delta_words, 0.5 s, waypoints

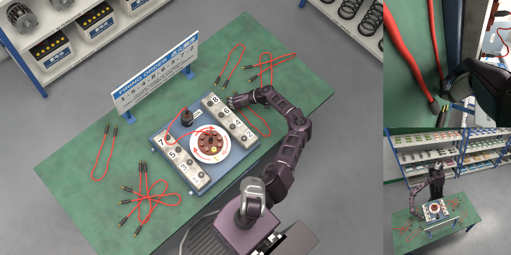R 205 1732 837, -46 69 55, -76 0 -64, 10, tips 13 23 104, 13 55 105, 6 37 62, -8 34 55, -18 33 50. Base. Camera 1744, 1 93 38, 100 -1 0

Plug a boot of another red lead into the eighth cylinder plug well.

R right 0 close 10t500508501i501491501m500500500r500500500l500500500
